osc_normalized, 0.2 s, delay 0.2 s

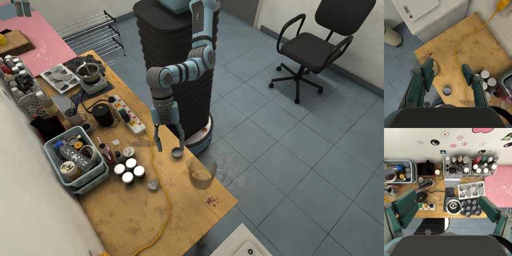R 612 -212 532, 33 0 -94, 0 -100 0, 120. L 469 550 323, 22 42 -88, 84 -54 -4, 62. Camera 668 895 976, -38 -44 -82, -76 65 0

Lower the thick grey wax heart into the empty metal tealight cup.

[0.000, 0.001, 0.000, 0.000, 0.000, 0.000, -1.00, 0.203, -0.119, 0.000, 0.015, 0.025, -0.099, -0.03]
